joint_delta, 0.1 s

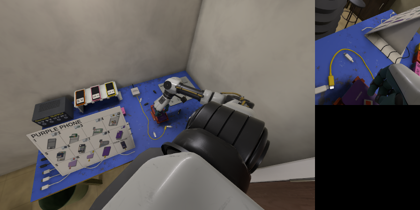R joints -14 54 103 87 -75 -72, 291 -369 56, -7 -1 -100, 22 97 -3, 8, tips 17 31 106, 18 63 107, 6 44 74, -10 40 66, -22 39 59. Torso joints 444. Base. Head -47 55. Camera 39 -59 736, 39 -41 -82, -73 -68 0

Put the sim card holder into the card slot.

R582431458450327381499i500500500m500500500r500500500l501501500 B500500500
